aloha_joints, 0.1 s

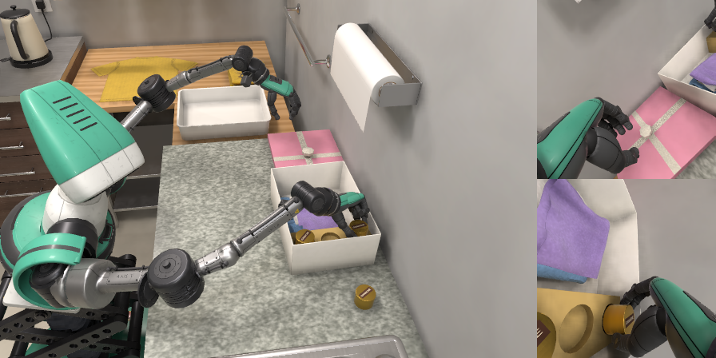R joints 127 23 -88 49 89 -52 -38, 832 -145 99, 51 -27 -81, 55 83 7, 41, tips 14 16 125, 24 72 126, 6 72 125, -10 43 56, -22 42 51. L joints 145 47 -95 69 95 -72 12, 706 279 186, 13 -3 -99, -97 20 -13, 29, tips 15 -25 124, 21 -68 126, 4 -69 126, -13 -69 121, -28 -71 109. Torso joints 74. Base. Camera 504 -867 890, 10 76 -64, 99 -13 0
[2.528, 0.824, -1.654, 1.210, 1.664, -1.253, 0.208, 0.30, 0.015, -0.025, 0.124, 0.021, -0.068, 0.126, 0.004, -0.069, 0.126, -0.013, -0.069, 0.121, -0.028, -0.071, 0.109, 2.218, 0.395, -1.537, 0.860, 1.546, -0.911, -0.664, 0.43, 0.014, 0.016, 0.125, 0.024, 0.072, 0.126, 0.006, 0.072, 0.125, -0.010, 0.043, 0.056, -0.022, 0.042, 0.051, 0.074, 0.000, 0.000, 0.000]

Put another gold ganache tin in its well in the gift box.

[2.528, 0.824, -1.654, 1.210, 1.664, -1.253, 0.209, 0.29, 0.015, -0.025, 0.124, 0.021, -0.068, 0.126, 0.004, -0.069, 0.125, -0.013, -0.069, 0.121, -0.028, -0.071, 0.109, 2.211, 0.404, -1.539, 0.877, 1.539, -0.904, -0.653, 0.28, 0.015, 0.035, 0.122, 0.023, 0.062, 0.124, 0.006, 0.064, 0.123, -0.011, 0.043, 0.056, -0.021, 0.041, 0.051, 0.074, 0.000, 0.000, 0.000]
